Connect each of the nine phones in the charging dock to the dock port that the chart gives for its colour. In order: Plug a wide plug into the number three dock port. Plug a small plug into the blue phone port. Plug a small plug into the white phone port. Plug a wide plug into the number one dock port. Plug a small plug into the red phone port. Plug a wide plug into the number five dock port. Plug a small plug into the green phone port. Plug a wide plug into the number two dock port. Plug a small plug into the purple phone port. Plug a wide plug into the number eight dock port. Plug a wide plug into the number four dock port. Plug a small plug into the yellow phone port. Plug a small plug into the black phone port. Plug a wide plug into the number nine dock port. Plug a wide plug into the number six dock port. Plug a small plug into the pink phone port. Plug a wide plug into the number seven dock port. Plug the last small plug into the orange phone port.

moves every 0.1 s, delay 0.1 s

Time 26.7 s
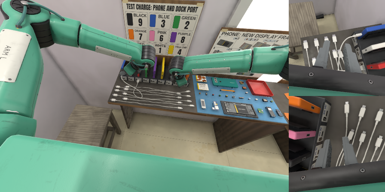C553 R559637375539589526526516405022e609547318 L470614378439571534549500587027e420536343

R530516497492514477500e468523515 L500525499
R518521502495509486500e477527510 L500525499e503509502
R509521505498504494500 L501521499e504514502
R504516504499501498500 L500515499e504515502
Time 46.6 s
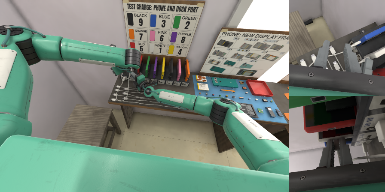C553 R476637402438501579501600500011e586608311 L459615384448571548568500573028e400550339

R507497514
R508497516
R509497519
R501500500500500500500
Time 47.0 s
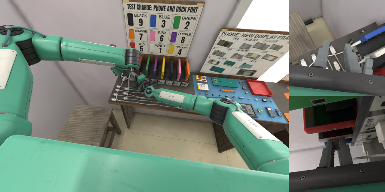C553 R477637403437501577501600499011e586608312 L459615384448571548568500573028e400550340

hold
hold
hold
hold
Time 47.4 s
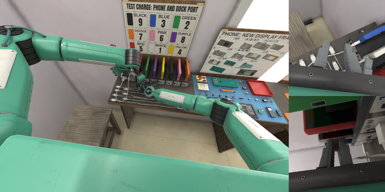C553 R476637401436501577500600500011e586608311 L459615383448571548568500573028e400550338

hold
R501500500500501500511
hold
hold
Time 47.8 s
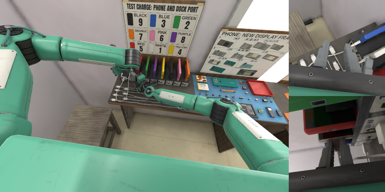C553 R476637402437501578501600500021e586608311 L459615383448571548568500573028e400550338

hold
R501498497
R503498495
R507498491500499500500
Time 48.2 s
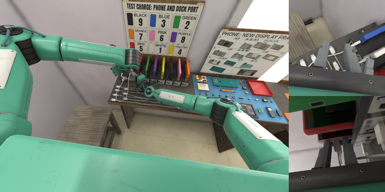C553 R477637401437501578501600499022e586608311 L459615383448571548568500573028e400550338

R512495485500496501500
R516490480500493501500
R518483478499488502500
R518477477499483502500
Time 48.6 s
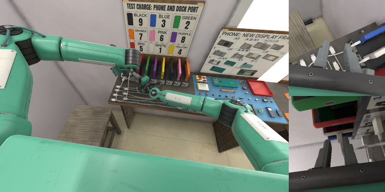C553 R482634395431501573500600499022e594607308 L459615383448571548568500573028e400550338

R520478479495483500500
R523481480490486497500
R527488483485490494500
R532497486480494491500
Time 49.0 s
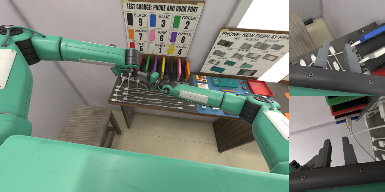C553 R491627386417509555502599488022e610597307 L459615383448571548568500573028e400550338

R529501489480499489500e524478493
R522503492484502490500e516513483
R519505493486503491500e510508489
R517501493486502490500e508491498
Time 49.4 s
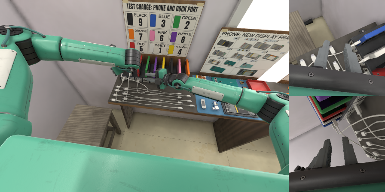C553 R503628383420535549516591462022e621589303 L459615383448571548568500573028e400549338

R521502493483504487500e507480503
R529506491476508480500
R537507490472512474500
R539507489473515470500
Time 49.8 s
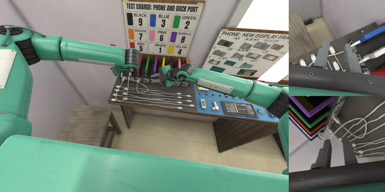C553 R515630380437566540532569435022e624581304 L459615383448571548568500573028e400550338

R539508489476517467500 L499498498500498500500
R539508489479519465500 L499495497500495500500e505495502
R539508489483521464500 L498493494500491500500e509488503
R540508489486523462500 L497492492500486500500e513486504
